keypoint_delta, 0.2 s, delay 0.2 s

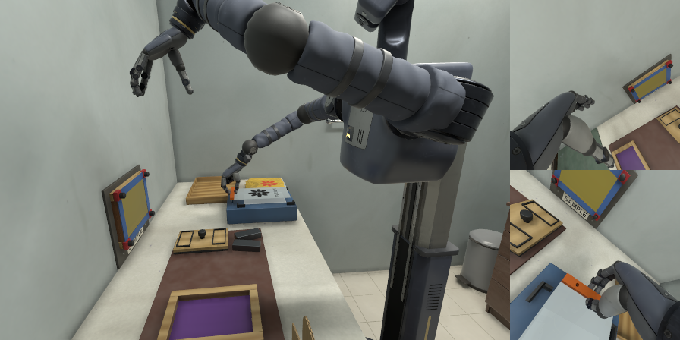R -119 438 1157, 7 100 0, -100 7 -7, 13, tips 16 33 125, 24 61 125, 6 61 125, -11 43 56, -22 41 51. L -219 -13 669, 0 100 0, 100 0 8, 96, tips 15 12 123, 21 -106 124, 4 -106 125, -13 -107 122, -28 -104 102. Camera 556, -1 28 96, 100 3 0

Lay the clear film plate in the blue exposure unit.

R502506500483501499510498500t501518494i498492497m500493497r500500499l501499501 L500500500
